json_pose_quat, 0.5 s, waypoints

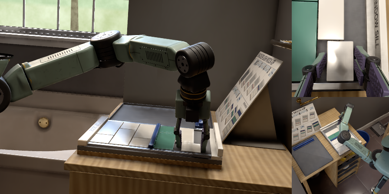R 753 -212 51, 18 36 -91, 94 -35 5, 51. Base. Camera 378 -1171 360, 24 95 -19, 97 -23 7
{"arm": {"position": [0.753, -0.212, 0.051], "rotation": [0.098, -0.801, -0.562, -0.183], "gripper": 0.051}, "base": [0.000, 0.000, 0.000]}

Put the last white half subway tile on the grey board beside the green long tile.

{"arm": {"position": [0.754, -0.210, 0.052], "rotation": [0.109, -0.803, -0.559, -0.176], "gripper": 0.061}}
